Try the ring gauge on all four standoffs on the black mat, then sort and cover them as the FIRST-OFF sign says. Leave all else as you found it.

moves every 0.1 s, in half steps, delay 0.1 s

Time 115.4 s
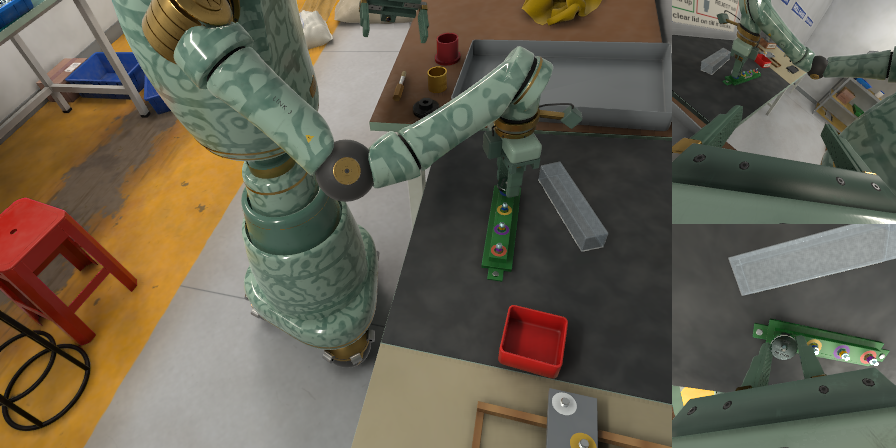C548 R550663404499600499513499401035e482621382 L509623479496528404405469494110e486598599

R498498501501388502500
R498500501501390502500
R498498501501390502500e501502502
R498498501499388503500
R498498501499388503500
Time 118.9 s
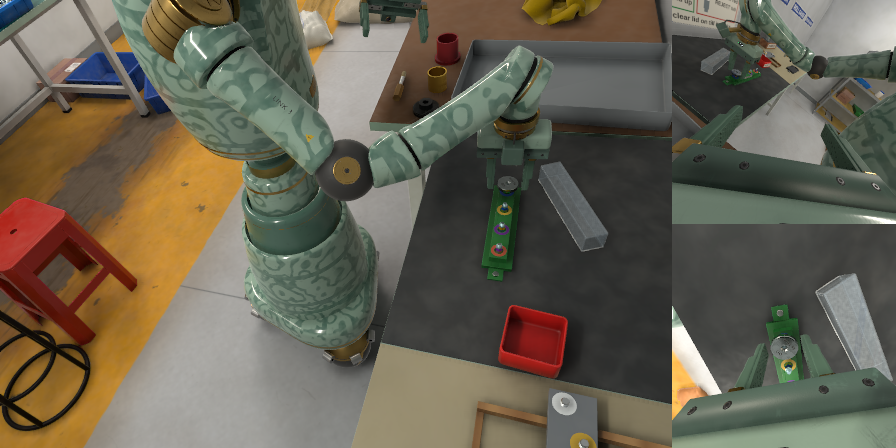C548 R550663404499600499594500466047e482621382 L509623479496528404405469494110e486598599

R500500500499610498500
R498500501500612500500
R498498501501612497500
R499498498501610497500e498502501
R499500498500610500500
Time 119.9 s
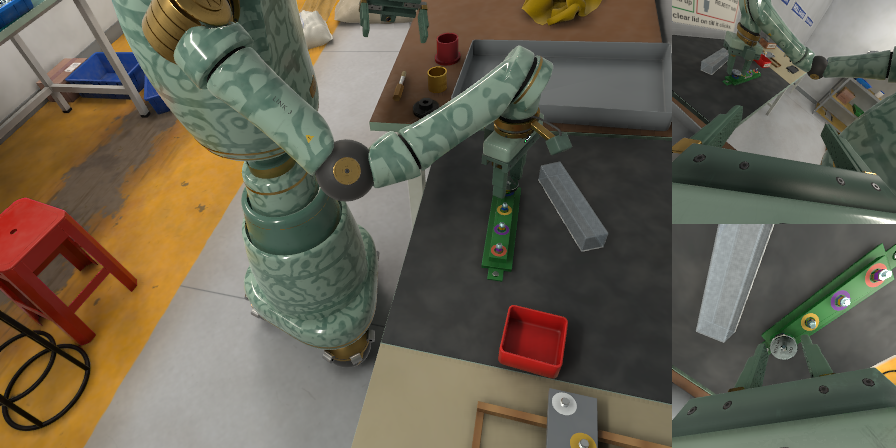C548 R550663404499600499432499427047e482621382 L509623479496528404405469494110e486598599

R500500500501612497500
R498500501501604497500
R498498501500564500500
R500498500500522500500
hold
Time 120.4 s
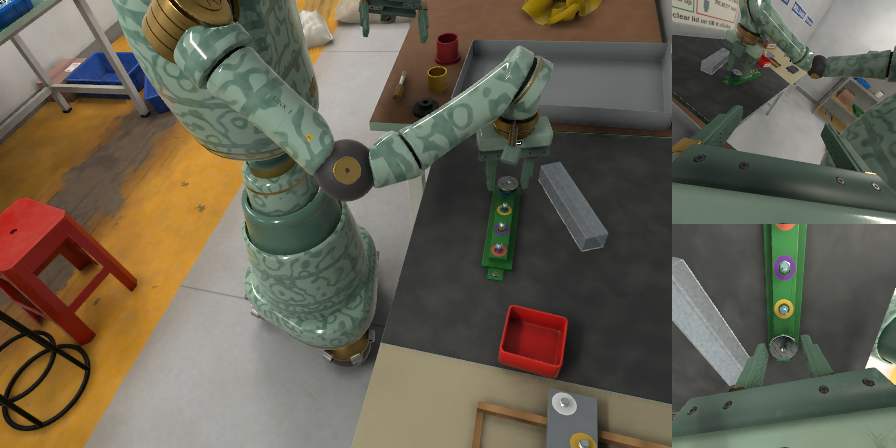C548 R550663404499600499400499508047e482620382 L509623479496528404405469494110e486598599

hold
R499498498500500500500
R499498498500500500478
hold
R499498498500490500500
R499498498500452500500e499504505
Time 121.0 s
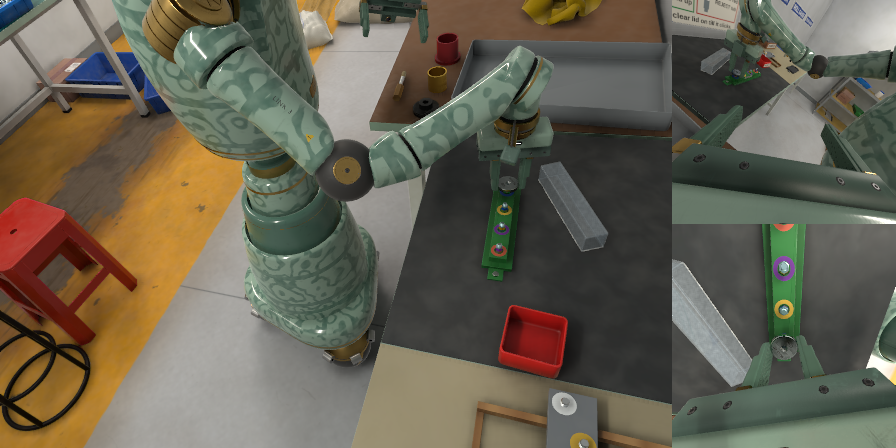C548 R550663404499600499400499508034e482620381 L509623479496528404405469494110e486598599

R500498500500412500500
R500500500500394500500
R500500500501390502500
R499498498499390503500e501502502
R499498498498390501500
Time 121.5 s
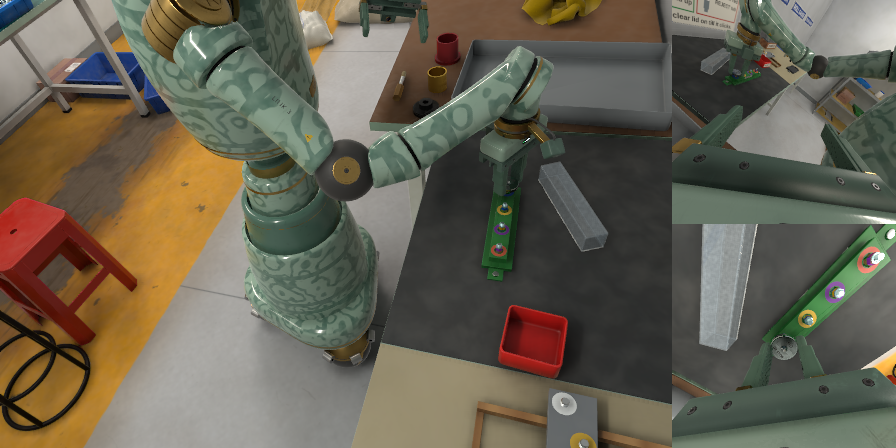C548 R550663404499600500428499430034e482620382 L509623479496528404405469494110e486598599

R499498498500388500500
R499498498501388502500
R499498498499390503500e502500503
R499500498498390501500
R499500498498388501500
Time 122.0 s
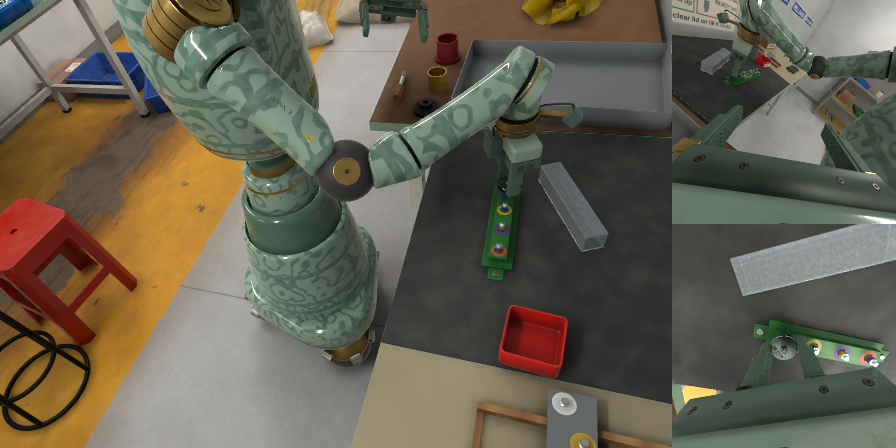C548 R550663404499600500524500403034e482621382 L509623479496528404405469494110e486598599

R499498498498390501500
R499498498498390501500e499502503
R499498498498390501500
R499498498498388501500
R499498498501390502500
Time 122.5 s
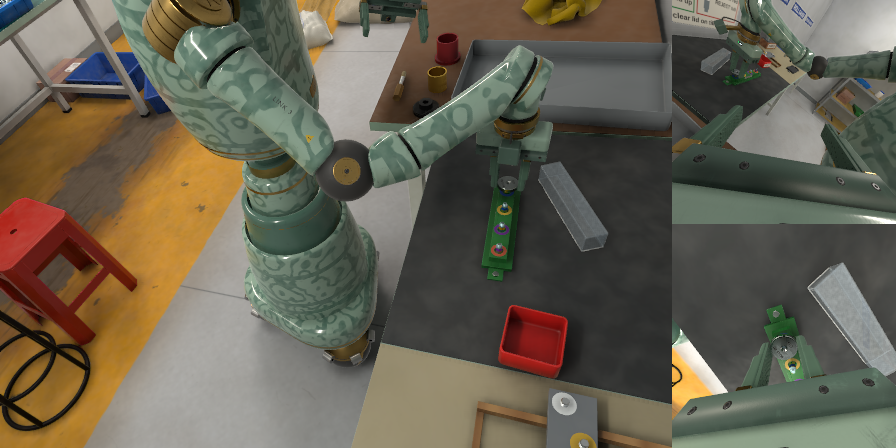C548 R550663404500600499596500471034e482621382 L509623479496528404405469494110e486598599

R499498498501390502500e499502503
R499498498498390501500
R499498498497388499500
R501498497500388500500
R501498497501390502500e499502503
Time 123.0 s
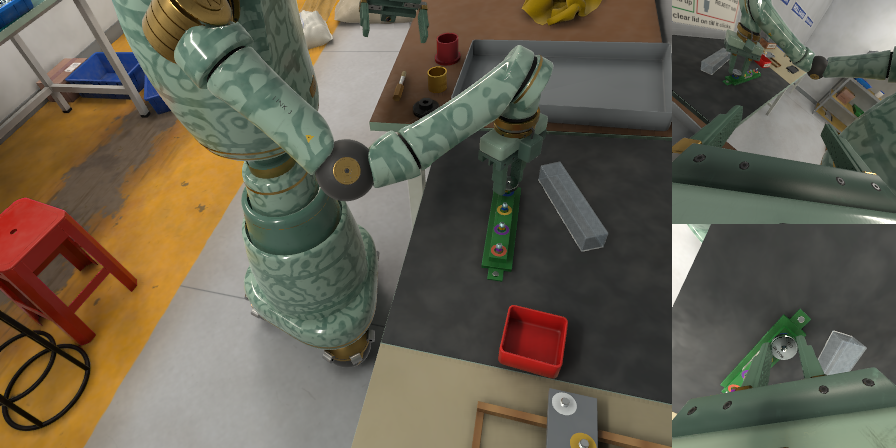C548 R550663404500600499573501568034e482621382 L509623479496528404405469494110e486598599

R501498497498390501500
R499498498497388499500
R499498498500390500500
R501500497501390502500e499502503
R501500497500390500500
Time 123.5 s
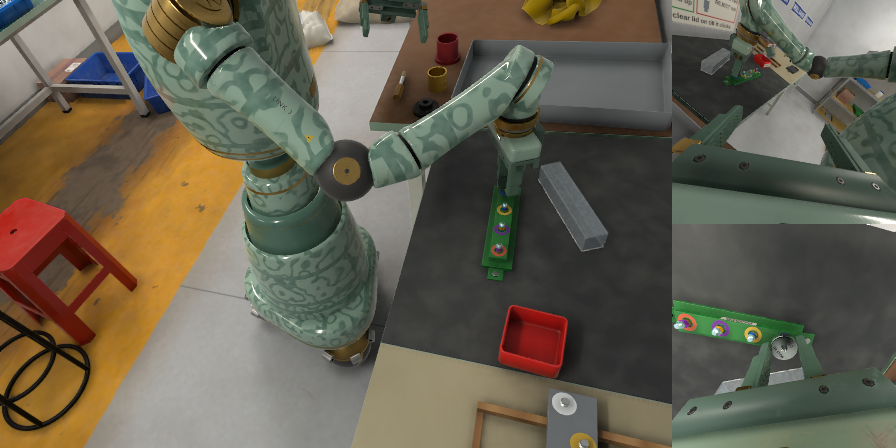C548 R550663404499600499489501599034e482621382 L509623479496528404405469494110e486598599

R499498498500390500500
R499498498498396501512
R499498498498436501500
R500498500500486500500
R500500500500544500500e499504505
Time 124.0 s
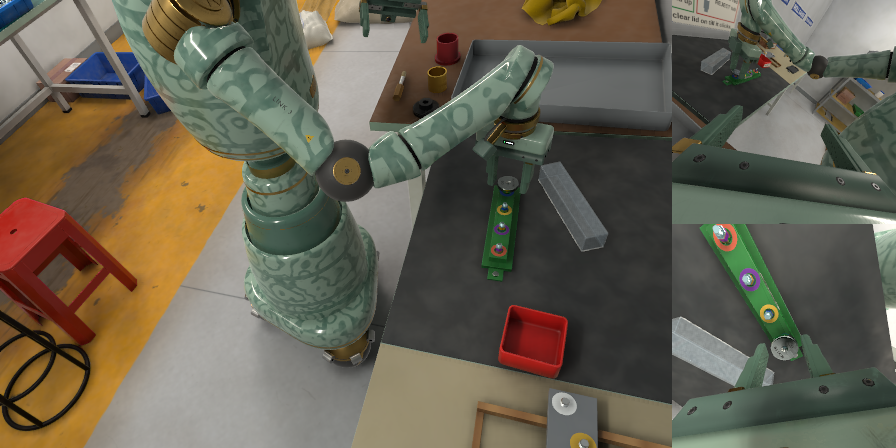C548 R550663404499600499415500553046e482621382 L509623479496528404405469494110e486598599

R500500500499588498500
R498500501499608498500
R498498501501610497500
R500498500501610497500
R500500500500610500500e500502504
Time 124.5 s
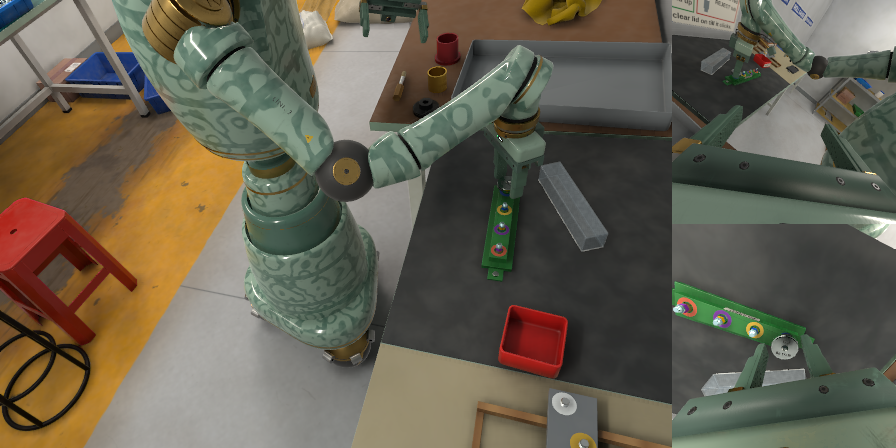C548 R550663404500600499483501599046e482621382 L509623479496528404405469494110e486598599

R500500500500612500500
R498500501499612498500
R498498501499610498500
R500498500499610498500e499502503
R500498500499612498500
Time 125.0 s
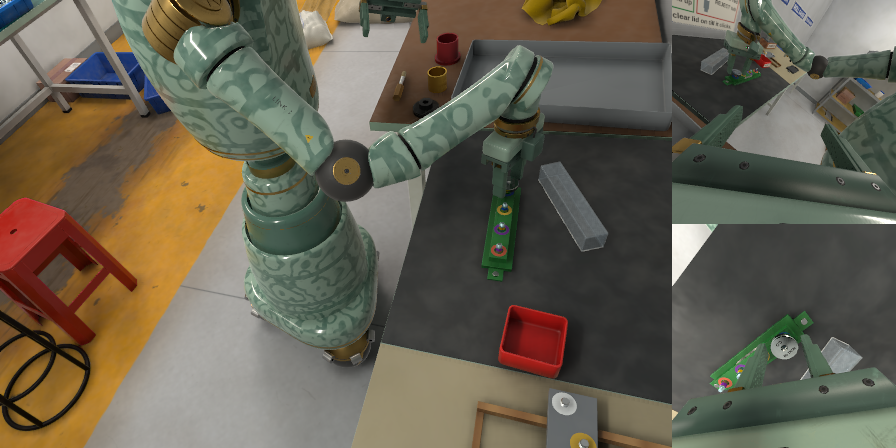C548 R550663404500600499576501564046e482621382 L509623479496528404405469494110e486598599

R498500501500612500500
R500500500500610500500
R499500498499610498500
R498498501499612498500e498504501
R498498501501612497500
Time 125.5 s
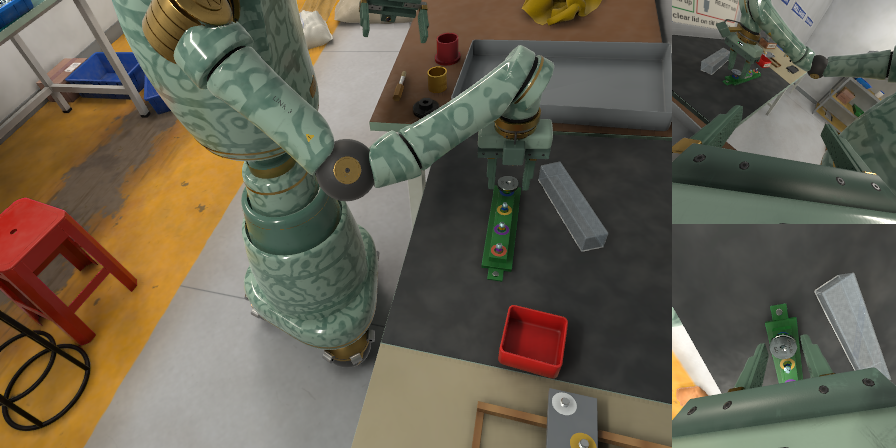C548 R550663404499600499594500467046e482620382 L509623479496528404405469494110e486598599

R500500500499610498500
R499500498500610500500
R500498500502610499500e499500503
R500498500499612498500
R498500501499612498500
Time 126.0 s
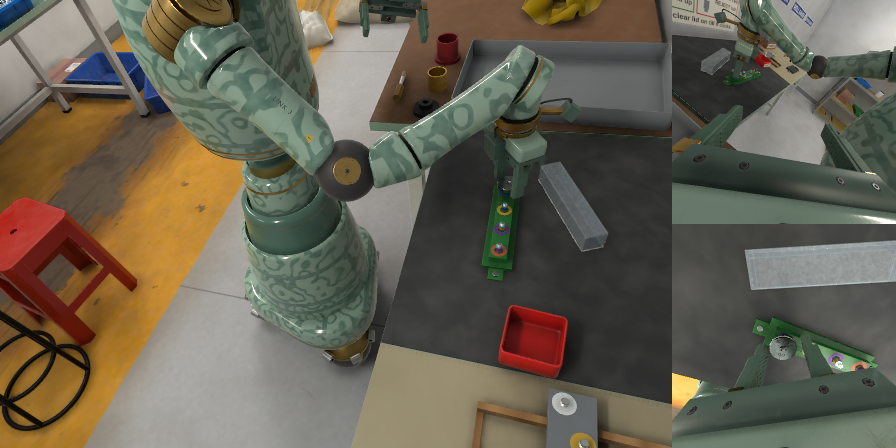C548 R550663404500600499519499402046e482621382 L509623479496528404405469494110e486598599

R498500501499610498500
R499500498502610499500e498502501
R499498498501612497500
R498498501499612498500
R498498501499610498500
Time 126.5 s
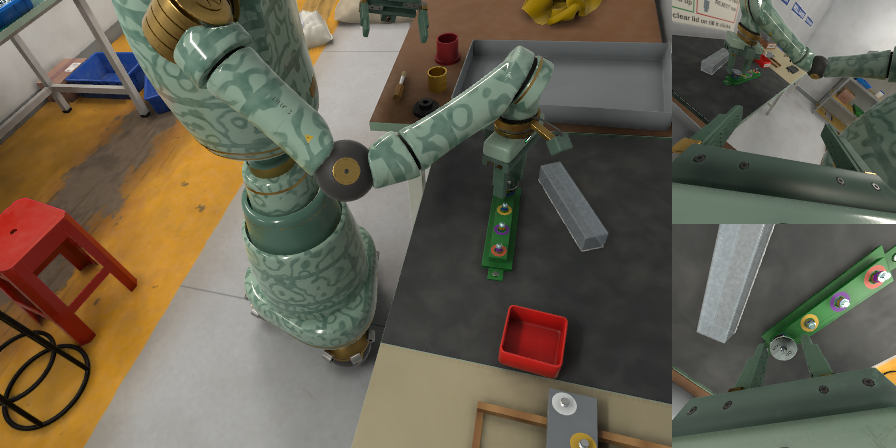C548 R550663404500600499425499434046e482621382 L509623479496528404405469494110e486598599

R500500500500610500500
R500500500502604499500e499502503
R500500500501564497500
R498500501499522498500
R498498501500504500500
